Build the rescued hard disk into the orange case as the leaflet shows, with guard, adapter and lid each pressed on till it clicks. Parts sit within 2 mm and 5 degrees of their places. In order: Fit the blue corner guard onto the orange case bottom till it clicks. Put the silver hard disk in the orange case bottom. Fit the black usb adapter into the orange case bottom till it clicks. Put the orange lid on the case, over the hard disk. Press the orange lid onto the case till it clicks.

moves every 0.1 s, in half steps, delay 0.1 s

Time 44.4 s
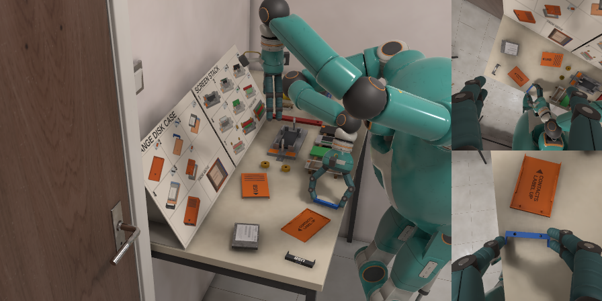C531 R577742587476590463410494544069t500456646i512540646m488545647e559692677 L530655573500600501493499600126t500575645i512426647m488426647e577630525

R491482505540500475500t500507500m500490500
R490490507553500467500e495464435
R490492507557500466500e502474424
R490496509558500463500e508476418
R490496509558500463500e511458413
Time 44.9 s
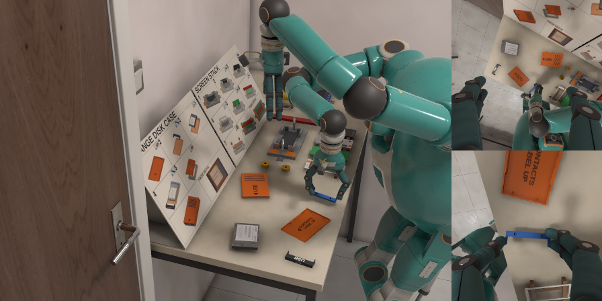C531 R575739590503600506410500543067t500457646i512537646m488545647e558682662 L530655573500600501493499600126t500575645i512426647m488426647e577630525

R490498509557500466500e517446407
R488500508555500468500e529454403
R490504507549500470500e538474405
R493512504531502480500e532494434
R494518502514502491500e519504465
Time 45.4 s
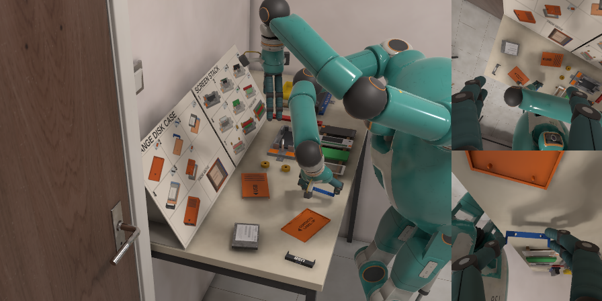C531 R573738594533579551411508544067t500457646i512537646m488545647e564672636 L530655573500600501493499600126t500575645i512426647m488426647e577630525

R497520503e507504483
R499520502e504502493
R500510500e503500495
Re501502498
R500502500500500500500
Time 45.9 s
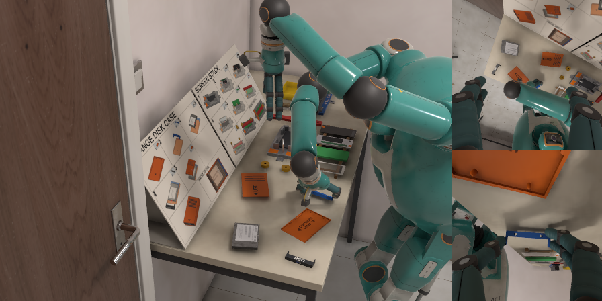C531 R573742594534577554411508545067t500457646i512537646m488545647e567672631 L530655573500600501493499600126t500575645i512426647m488426647e577630525

hold
Rt500505500m500493500
R499500498t500502500m500497500
Rt500499500i500501500m500501500e502492493
Rt500498500i500503500m500502500
R500498500t500497500i500504500m500503500
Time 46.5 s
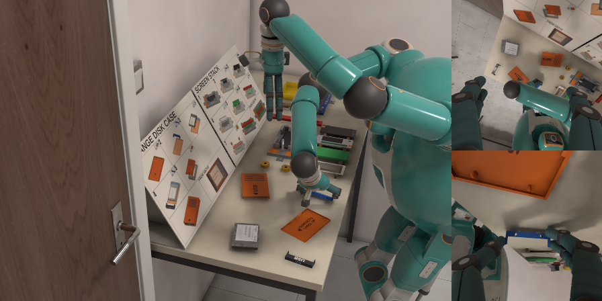C531 R573743594534577554411508545068t500456646i512537646m488546647e567672631 L530655573500600501493499600126t500575645i512426647m488426647e577630525

R500486500498500501500t500496500i500505500m500504500e497480503
R501474502493500504500t500490500i500515500m500510500e488462514
R501470504476500516500m500507500
R502472506460500525500m500503500
R502476508449500530500e463444603
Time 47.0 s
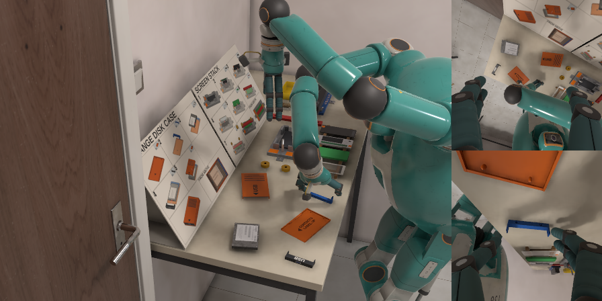C531 R573739594532580550411507545084t500449646i512547647m488553647e564664636 L530655573500600501493499600126t500575645i512426647m488426647e577630525

R505488509442500535500e469458612
R506494506447500531500
R507496504461500522500
R505498503479500513500
R502500501491500505500
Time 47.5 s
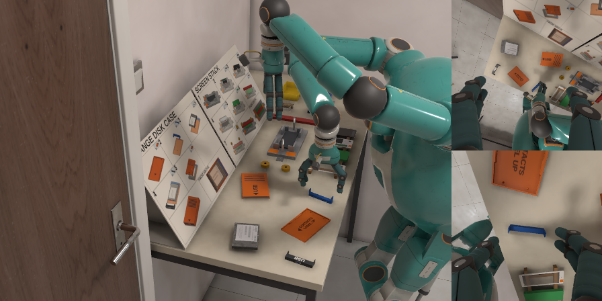C531 R573735595502600504410500543092t500445646i512554647m488554647e557652661 L530655573500600501493499600126t500575645i512426647m488426647e577630525

R500500500
hold
hold
R504502507502508499500t500510500i500491500m500492500
R510502514502518499500t500513500i500488500m500489500
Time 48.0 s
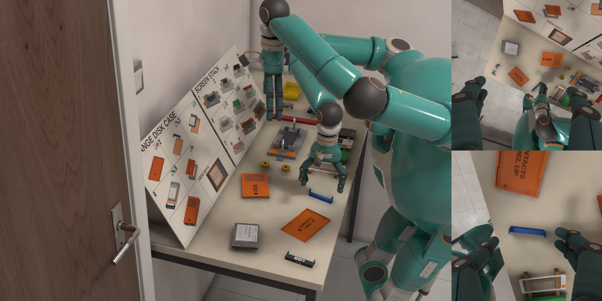C531 R573735595500600500410500543092t500445646i512554647m488554647e557652663 L530655573500600501493499600126t500575645i512426647m488426647e577630525

R515502521500530500500i500488500m500489500
R516502526500538500500i500489500m500489500
R514502525500534500500t500503500i500495500m500495500
R512502517500524500500t500503500i500496500m500495500
R507502508t500497500i500497500m500497500
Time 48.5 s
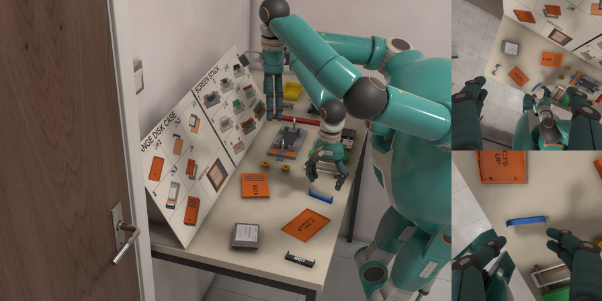C531 R577735600500600500424500565064t500458646i512539647m488540647e557651667 L530655573500600501493499600126t500575645i512426647m488426647e577630525

Rt500501500i500495500m500493500
Rt500503500i500499500m500498500
Ri500499500m500499500
R500502500500502500500i500501500m500501500
R499518498t500502500
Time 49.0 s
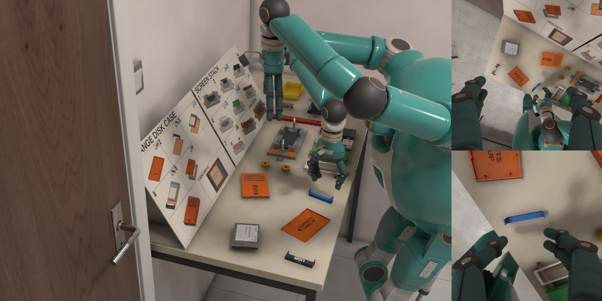C531 R577736601500600500427500569058t500461646i512535647m488536647e557651667 L530655573500600501493499600126t500575645i512426647m488426647e577630525

R499536498
R499538496
R497530497
R496516495
R496504493
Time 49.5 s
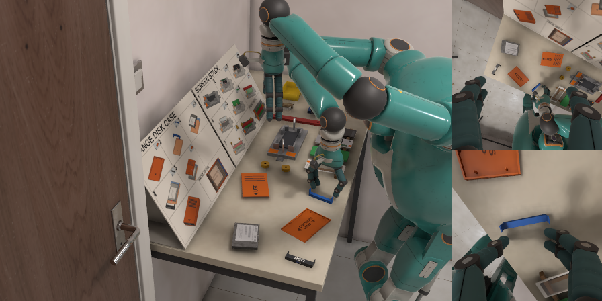C531 R577743600500600500428500569057t500462646i512536647m488536647e556656666 L530655573500600501493499600126t500575645i512426647m488426647e577630525

R493496492
R493490490
R492488488
R491490486
R491494486
